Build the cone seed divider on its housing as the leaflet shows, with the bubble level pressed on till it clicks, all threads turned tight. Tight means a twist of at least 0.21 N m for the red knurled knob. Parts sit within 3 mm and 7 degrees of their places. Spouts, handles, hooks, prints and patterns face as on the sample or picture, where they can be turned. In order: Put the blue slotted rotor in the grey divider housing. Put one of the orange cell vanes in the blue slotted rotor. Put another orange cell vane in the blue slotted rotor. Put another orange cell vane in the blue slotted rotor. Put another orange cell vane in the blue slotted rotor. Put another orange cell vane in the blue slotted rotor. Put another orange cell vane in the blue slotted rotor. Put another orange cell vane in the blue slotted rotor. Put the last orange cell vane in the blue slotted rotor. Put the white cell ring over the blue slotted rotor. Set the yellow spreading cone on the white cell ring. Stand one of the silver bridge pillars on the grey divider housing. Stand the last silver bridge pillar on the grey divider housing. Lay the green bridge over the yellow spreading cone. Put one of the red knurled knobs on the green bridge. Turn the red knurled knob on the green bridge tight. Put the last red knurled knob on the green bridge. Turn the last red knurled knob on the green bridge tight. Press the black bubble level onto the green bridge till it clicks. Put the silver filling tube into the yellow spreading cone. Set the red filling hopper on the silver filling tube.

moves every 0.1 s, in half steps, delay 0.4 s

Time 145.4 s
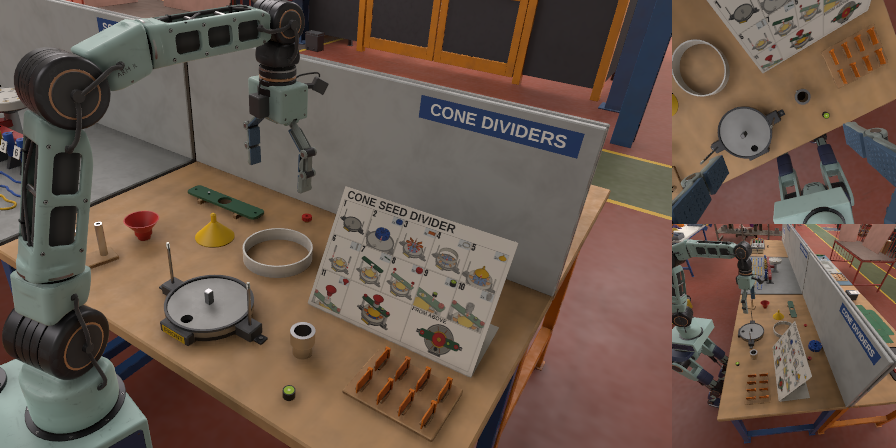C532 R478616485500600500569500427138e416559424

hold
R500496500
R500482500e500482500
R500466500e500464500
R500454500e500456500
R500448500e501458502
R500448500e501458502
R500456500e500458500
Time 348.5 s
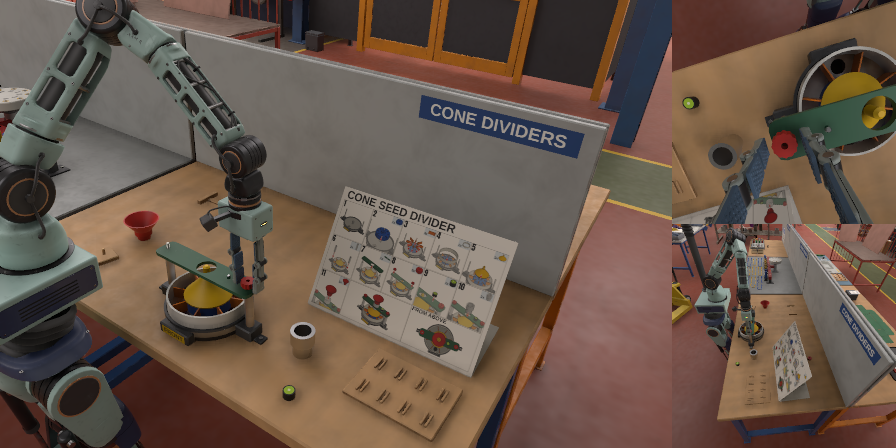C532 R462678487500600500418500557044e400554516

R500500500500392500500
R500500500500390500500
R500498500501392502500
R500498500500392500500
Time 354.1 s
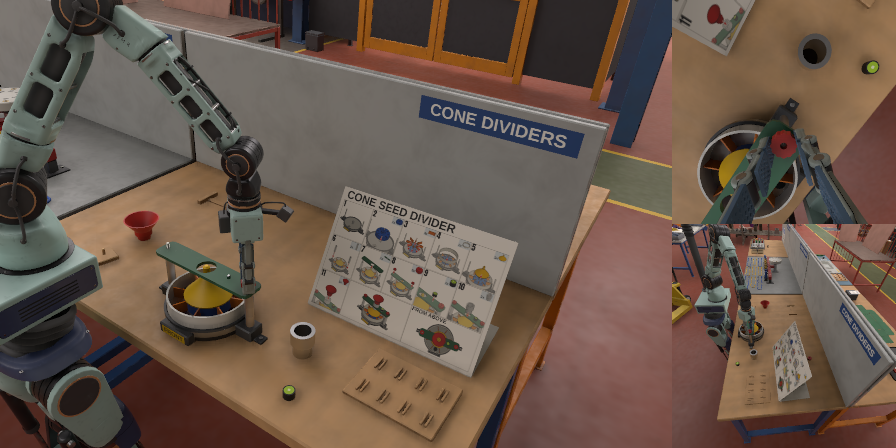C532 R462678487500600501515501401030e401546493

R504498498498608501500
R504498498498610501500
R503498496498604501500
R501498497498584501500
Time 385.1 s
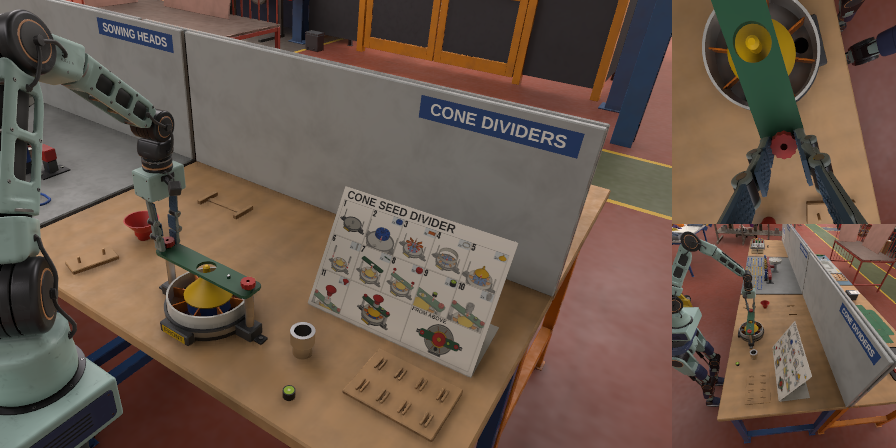C532 R410678522499600500429500430030e383556457

R497500499500496500500
R497500499500476500500
R500500500500454500500
R503500501500426500500
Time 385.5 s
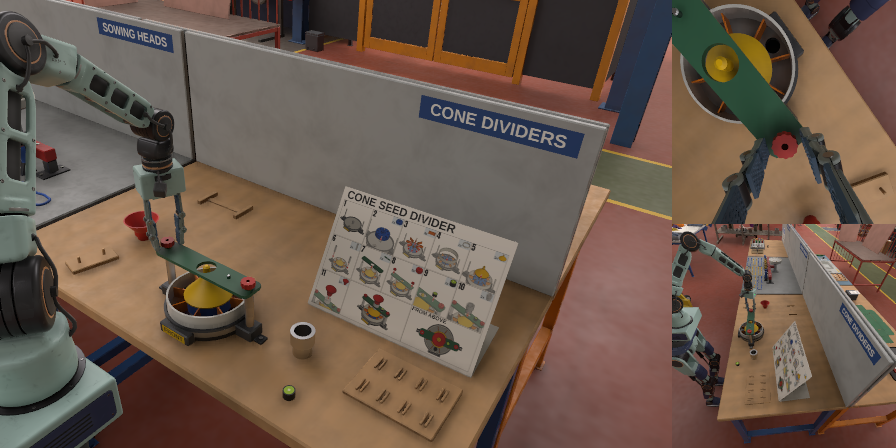C532 R410677522500600500416500446044e381556457

R500500500500404500500
R500500500500392500500
R500500500498390501500
R500500500498388501500
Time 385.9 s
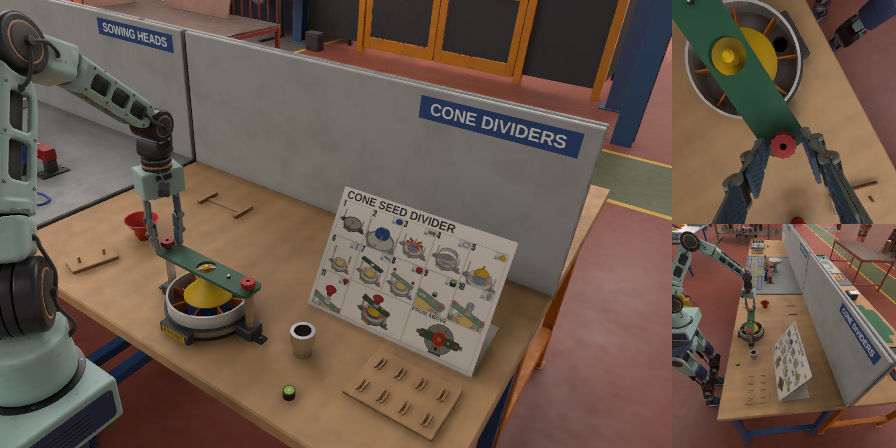C532 R410677522500600500430500428044e384555456

R500500500501390502500
R500500500501390502500
R500500500500390500500
R500500500500388500500
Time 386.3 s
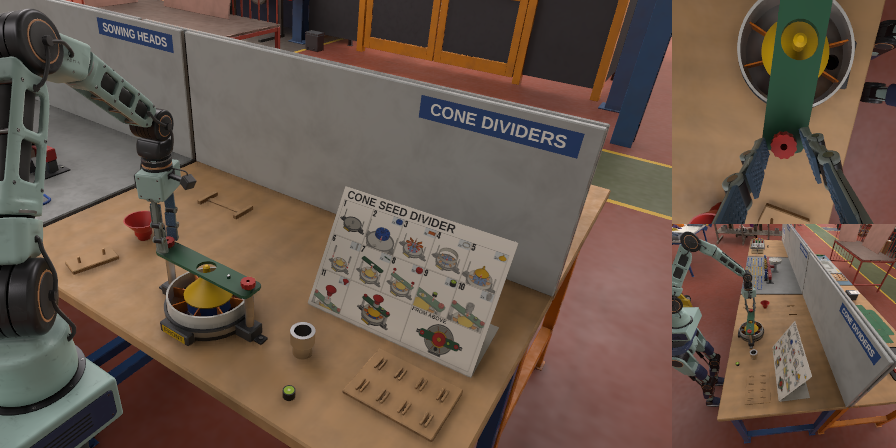C532 R410677522500600499503499400044e391554455

R500500500498390501500
R500500500498390501500
R500500500501392502500
R500500500501390502500
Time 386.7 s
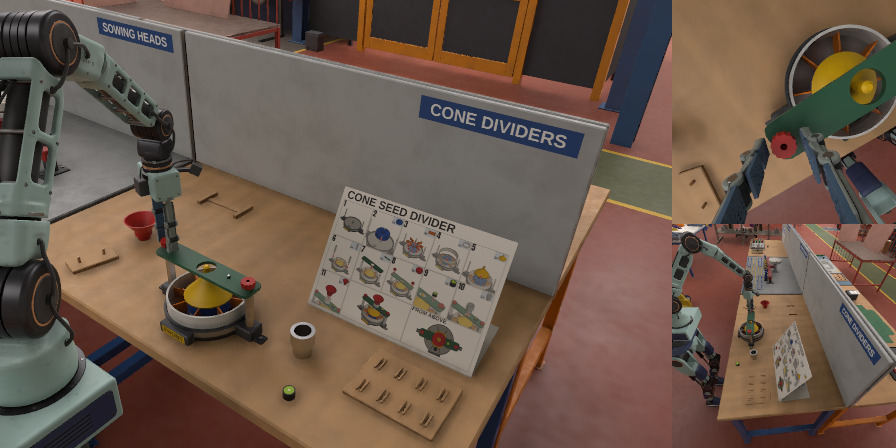C532 R410677522500600500569500428044e396553454

R500500500500390500500
R500502500500390500500
R500500500500388500500e525502497
R502500499500390500500
